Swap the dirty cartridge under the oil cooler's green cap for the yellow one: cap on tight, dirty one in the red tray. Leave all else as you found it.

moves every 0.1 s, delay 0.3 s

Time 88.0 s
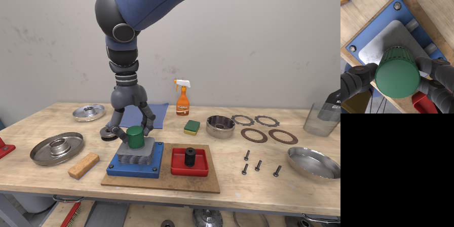C528 R471572349500600500581500558047t500463676i515533677m485534677e564438298

R499499499500553500500e509513517
R500499499500553500500
R499499499500552500500
R499499499500552500500e507513517
R499499499500551499500
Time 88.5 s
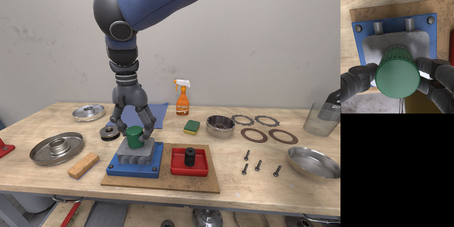C528 R470572349500600500594500467047t500464676i515533677m485534677e570445307

R499499499500550499500
R499499499500549500500e507514514
R499499499501549500500
R499499498501549500500
R499499499500549500500e504513514
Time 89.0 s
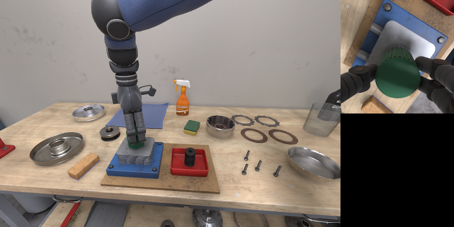C528 R471572349500600500529500404047t500464676i515533677m485534677e573452316

R499499499500550500500
R498499498500550499500
R498499499500548499500e501512511
R498499499500544499500
R498499499501540500500
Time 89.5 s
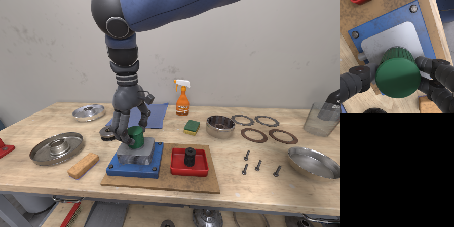C528 R471572349499600500442500419047t500464676i515533677m485534677e577458323

R498499499501534500500e501508508
R498499499500529499500e499502503
R498499499500524499500e497494496
R498499499500520500500e497491492
R498499499500516500500
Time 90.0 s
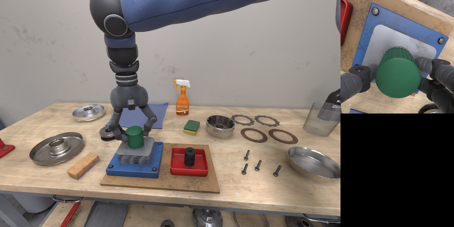C528 R471572349500600500402500479047t500464676i515533677m485534677e578464328

R498499500500514500500
R498499500500512499500
R498499499500511499500
R498499499500510499500e499501501
R498499500500509500500
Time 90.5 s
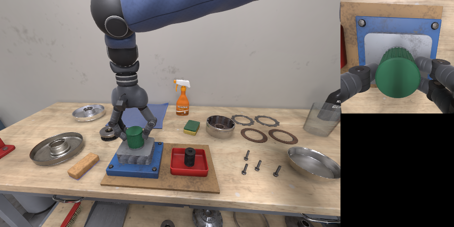C528 R471572349499600500401499512047t500464676i515533677m485534677e577463327

R498499500500508500500
R498499500500507499500
R498499500500506499500
R498499499501504500500
R499499499501503500500
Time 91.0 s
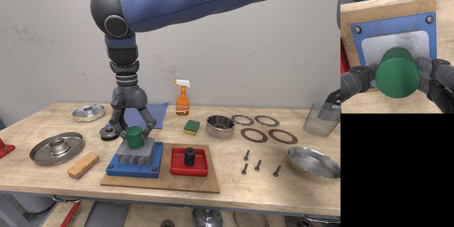C528 R470572349499600500404500528047t500464676i515533677m485534677e578464328

R498499500500503499500
R498499500500504499500
R498499500500504500500
R499499500500504500500
hold
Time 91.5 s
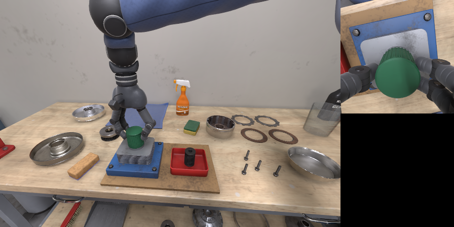C528 R471572349500600500406500534047t500464676i515533677m485534677e577464328

R498499500500504499500
R498499500500504499500
R498499500500504500500
R499499500500504500500
R499499500500506499500
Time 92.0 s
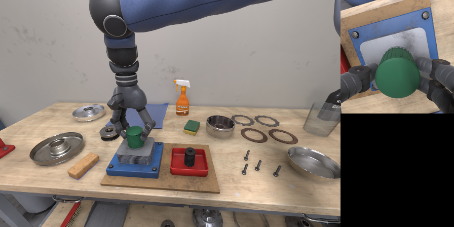C528 R471572349500600500408500539047t500464676i515533677m485534677e578464328

R498499500500508499500e498498499
R498499500500510500500e499495496
R499499499500500500500e501502501
Re501505504
hold
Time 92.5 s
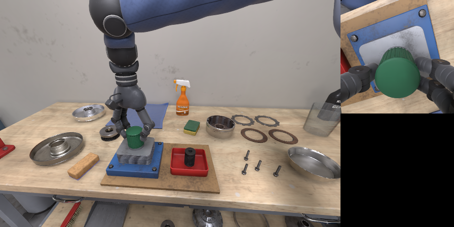C528 R471572349500600500411500547048t500464676i515533677m485534677e577465328

hold
hold
Rt500529491i500479494m500479494e498497497
R499498499t500512497i500491498m500491498e497492493
Rt500499500i500501500m500501500e497491492
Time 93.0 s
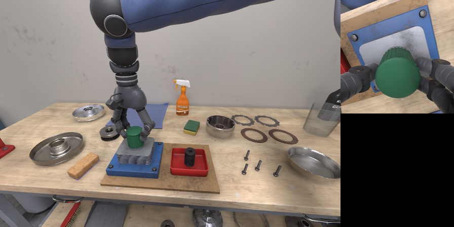C528 R471572349499600500410500544048t500464676i515533677m485534677e578465328

R499498499t500498500i500502500m500502500e497492493
Rt500497500i500503500m500503500
R499497499t500497500i500504500m500504500
R499490499t500491500i500511500m500510500
R499481499
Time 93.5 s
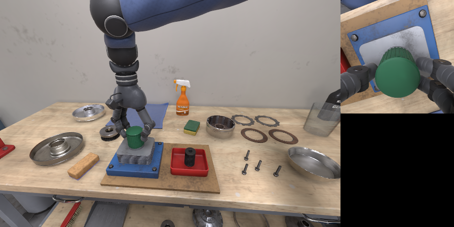C528 R471572349500600500411500545053t500461676i515536678m485536677e577461325

R499472498
R498467498e499484484
R498462499t500490501i500510501m500510501e498482480
R499461499t500486501i500514501m500515501e498482479
R499468499e497481477
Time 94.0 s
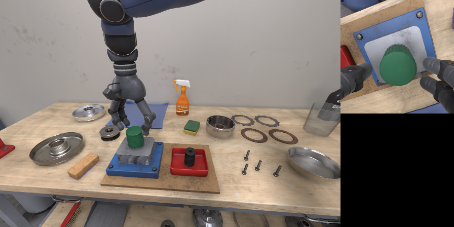C528 R471563349500600500411500545071t500452676i515546678m485546677e577458321

R499478499e495480476
R499489499e496487484
hold
hold
hold
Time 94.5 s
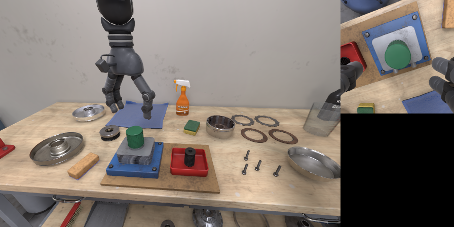C528 R471547349500600500411500546099t500439677i515559679m485560678e576447309

R498499499
hold
hold
hold
hold
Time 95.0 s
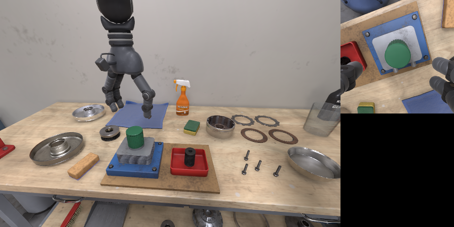C528 R471547349500600500411500546099t500438677i515560679m485560678e575446308

hold
hold
hold
hold
R499499499
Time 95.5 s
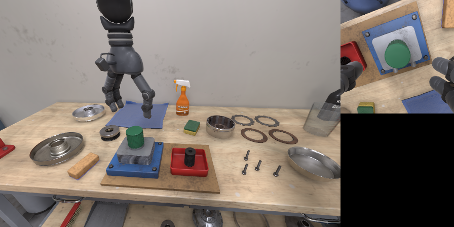C528 R471547349500600500411500546099t500438677i515560679m485560678e575446308

hold
hold
hold
hold
hold
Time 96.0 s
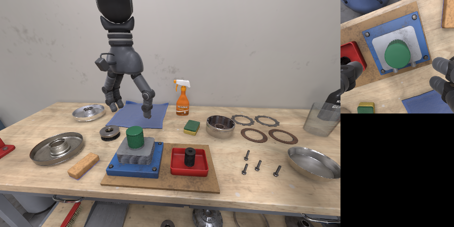C528 R471547349500600500411500546099t500438677i515560679m485560678e575446308

done
